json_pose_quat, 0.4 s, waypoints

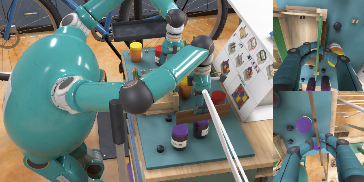R 489 -299 1058, 0 -13 -99, 1 -99 13, 0, tips 0 -9 146, 12 6 146, -12 8 146. L 450 28 999, -10 -5 -99, 99 3 -10, 0, tips 0 7 145, 12 -8 147, -12 -9 146. Base. Camera 177 -1278 1935, 8 78 -62, 99 -13 -4
{"right": {"position": [0.489, -0.299, 1.058], "rotation": [0.063, 0.998, 0.005, 0.000], "gripper": 0.000, "thumb": [0.000, -0.009, 0.146], "index": [0.012, 0.006, 0.146], "middle": [-0.012, 0.008, 0.146]}, "left": {"position": [0.450, 0.028, 0.999], "rotation": [0.017, -0.695, -0.717, 0.054], "gripper": 0.000, "thumb": [0.000, 0.007, 0.145], "index": [0.012, -0.008, 0.147], "middle": [-0.012, -0.009, 0.146]}, "base": [0.000, 0.000, 0.000]}

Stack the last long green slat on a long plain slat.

{"right": {"thumb": [0.000, 0.015, 0.132], "index": [0.012, -0.021, 0.128], "middle": [-0.012, -0.012, 0.136]}, "left": {"position": [0.450, 0.028, 0.987], "rotation": [0.016, -0.695, -0.717, 0.054], "thumb": [0.000, -0.020, 0.128], "index": [0.012, 0.015, 0.135], "middle": [-0.012, 0.013, 0.134]}}
